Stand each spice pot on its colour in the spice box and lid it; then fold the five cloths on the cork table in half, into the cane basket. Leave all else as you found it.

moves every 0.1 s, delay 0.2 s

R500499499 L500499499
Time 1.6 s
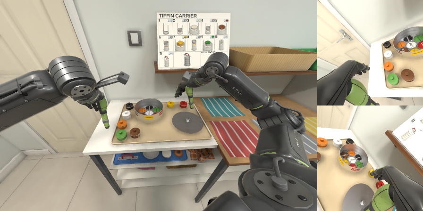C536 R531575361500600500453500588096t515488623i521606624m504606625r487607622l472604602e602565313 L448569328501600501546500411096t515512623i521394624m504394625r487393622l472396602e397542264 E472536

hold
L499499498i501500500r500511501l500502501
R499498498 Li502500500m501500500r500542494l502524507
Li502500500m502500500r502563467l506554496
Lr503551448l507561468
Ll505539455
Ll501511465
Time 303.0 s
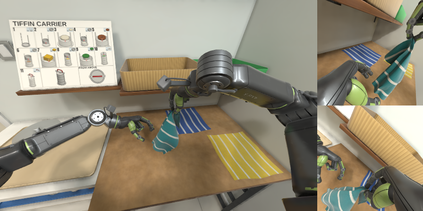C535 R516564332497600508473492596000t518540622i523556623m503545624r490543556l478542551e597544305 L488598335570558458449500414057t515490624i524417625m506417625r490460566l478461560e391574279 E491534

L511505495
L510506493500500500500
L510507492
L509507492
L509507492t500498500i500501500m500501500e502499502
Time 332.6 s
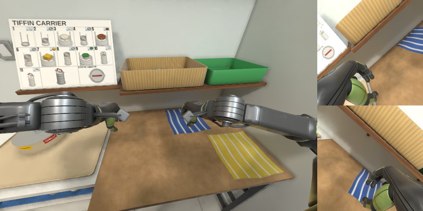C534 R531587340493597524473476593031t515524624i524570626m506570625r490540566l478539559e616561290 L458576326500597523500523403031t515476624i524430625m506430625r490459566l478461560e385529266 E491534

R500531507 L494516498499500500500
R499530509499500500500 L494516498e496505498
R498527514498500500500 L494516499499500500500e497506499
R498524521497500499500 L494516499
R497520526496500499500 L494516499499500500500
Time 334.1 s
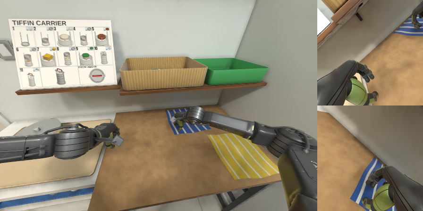C535 R529625369498600506472494596031t515524624i524570626m506570625r490540566l478539559e601573302 L450602325500598518500518402031t515476624i524430625m506430625r490459566l478461560e379543265 E491534

hold
R500500499
hold
hold
hold
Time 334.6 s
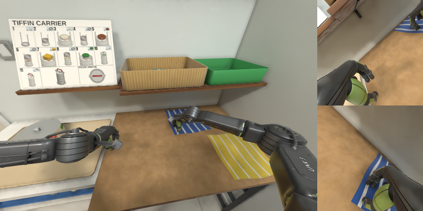C535 R528630371499600500472500596031t515524624i524570626m506570625r490540566l478539559e599574303 L449604325500598518500518402031t515476624i524430625m506430625r490459566l478461560e378545264 E491534

R500499500 L500499500
R501499501 L501500500
L501500500
hold
hold
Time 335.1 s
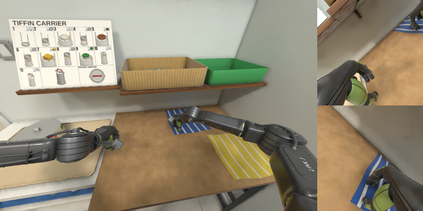C535 R529630372499600500472500596031t515524624i524570626m506570625r490540566l478539559e599574304 L449605326500598518500518402031t515476624i524430625m506430625r490459566l478461560e379545265 E491534

hold
R500499499
R500500499
R500501499
R500501499
R500501499
R500501499
R500501499
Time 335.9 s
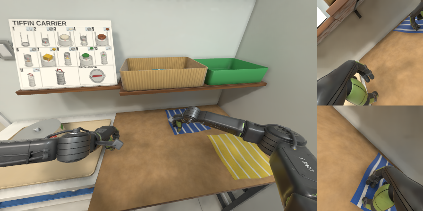C535 R529631372499600500472500596031t515524624i524570626m506570625r490540566l478539559e599574303 L449605326500598518500518402031t515476624i524430625m506430625r490459566l478461560e379545265 E491534

R500501499
R498501497
R495501493t500501500
R492502489
R491502487
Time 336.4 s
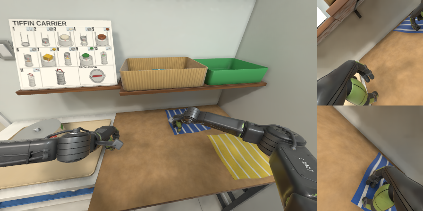C534 R528631371499600500472500596031t515524624i524570626m506570625r490540566l478539559e598575304 L449605326500598518500518402031t515476624i524430625m506430625r490459566l478461560e379545265 E491534

R491502486
R491502486t501499501
R491502486i500499499
R490502486t501498501
R490502485
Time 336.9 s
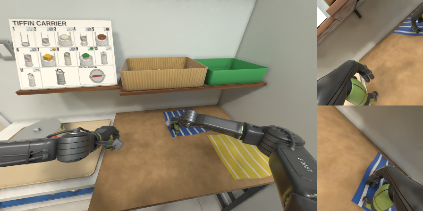C534 R524631365499600500472499596029t514526624i524570626m506570625r490540566l478539559e598576304 L449605326500598518500518402031t515476624i524430625m506430625r490459566l478461560e379545265 E491534

R489502484t503495501
R489502484i500500501
R489502484t504494501
R488502483t504494501
R488502483t504494501
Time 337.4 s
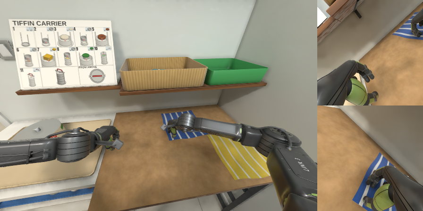C534 R518631358499600500472500596028t513527624i524569625m506570625r490540566l478539559e597577304 L449605326500598518500518402031t515476624i524430625m506430625r490459566l478461560e379545265 E491534

R487502482
R487502481t503495501i500501500
R487502481
R487502481
R487502481
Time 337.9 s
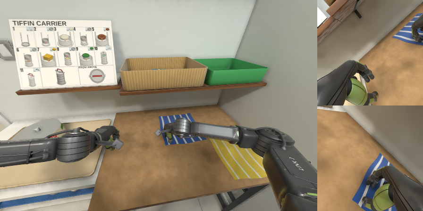C534 R512631350499600500472500596030t515525624i524569626m506570625r490540566l478539559e594578306 L449605326500598518500518402031t515476624i524430625m506430625r490459566l478461560e379545265 E491534

R486502481t503495500
R486502480
R486502480500500499500
R486501480
R487502481t501498501i500499500
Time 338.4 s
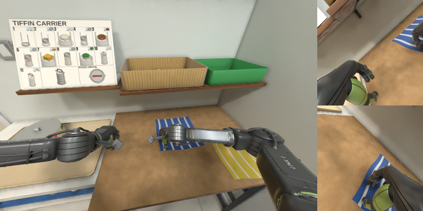C534 R505631341499600500472500596032t516523624i524569626m506570625r490540566l478539559e589581308 L449605326500598518500518402031t515476624i524430625m506430625r490459566l478461560e379545265 E491534

R487502481t499505499i500497499m500498499r500500499l501500499
R487501481t500510499i500495499m500496499r500500497l501501497
R488501482t501509498i500495499m500495499
R488501483t501505499r500500497
R488501483t500501500r500500497l501500498
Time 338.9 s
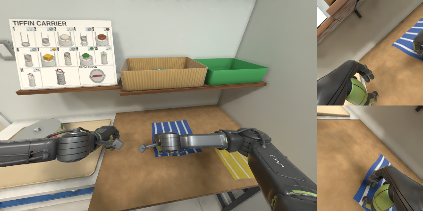C534 R498631331500600500472500596023t515529623i524566625m506567624r490540564l479539558e582583310 L449605326500598518500518402031t515476624i524430625m506430625r490459566l478461560e379545265 E491534

R489501483t500497501l500500498
R490501484m500501500r500501498
R490501485t500496501i500500501m500501501
R489501485r500501501l500500501
R490501485r500500502
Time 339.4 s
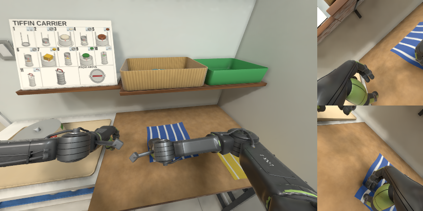C534 R492631323500600500473500596018t515531623i523564624m506565624r490541560l479540555e575585312 L449605326500598518500518402031t515476624i524430625m506430625r490459566l478461560e379545265 E491534

R491501485r500500503l501500502
R491501486
R491502487t500498501l500500502
R491501487r500499501
R492501487r500499501
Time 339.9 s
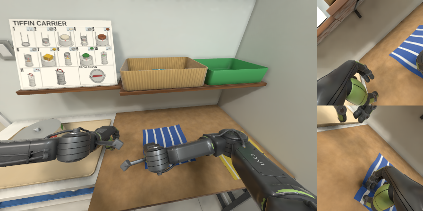C534 R487631317499600500473500596021t515529624i523565625m506566625r490541563l479540557e568587313 L449605326500598518500518402031t515476624i524430625m506430625r490459566l478461560e379545265 E491534

R492501487t501499500
R494501489m500499500r500500501
Rl501500501
hold
hold
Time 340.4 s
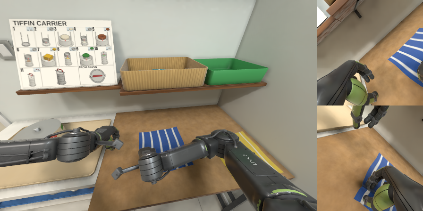C534 R483631311499600500473500596021t514529624i523565625m506565625r490540564l478540558e563589313 L449605326500598518500518402031t515476624i524430625m506430625r490459566l478461560e379545265 E491534

R501494499e499491504
R501487500e499481508 Le501496501
R504485503t500498500i500501500m500501500e502479507
R508487504t500497500i500503500m500504500r500500501e507481505
R513491505t500496500i500505500m500505500l500499501e513481504
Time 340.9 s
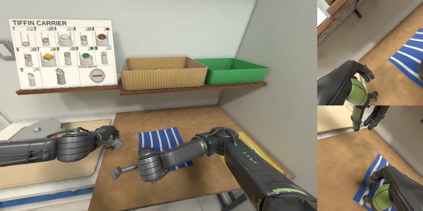C534 R483628312500600500472500596022t515528624i523564625m506565625r490540565l479540559e563582315 L449605326500598518500518402031t515476624i524430625m506430625r490459566l478461560e379544265 E491534

R518494506
R521496506
R522496507
R523496507
R524496508 L502499499
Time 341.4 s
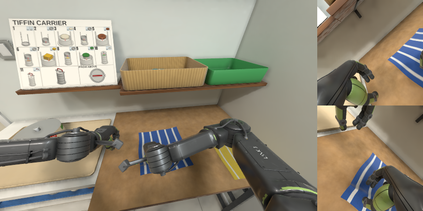C534 R491624315500600500472500596031t515524624i523569625m506570625r490540566l479539560e573576315 L449604326500598518500518402031t515476624i524430625m506430625r490459566l478461560e379544265 E491534

R525496509 L508500499499500500500
R526495509 L514502499498500500500
R526494509 L518503500497500500500
R525493509 L520503500497500500500
R523492509 L522503499497500501500
